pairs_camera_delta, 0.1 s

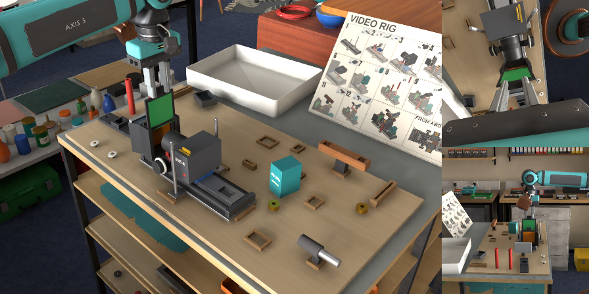R -138 -129 983, 1 82 57, -71 41 -57, 27. Base. Camera 665, -1 -82 -57

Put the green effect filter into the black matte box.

position x=+0 y=+20 z=+14 grip=-10 | base forward=+0 left=+0 turn_left=+0.0
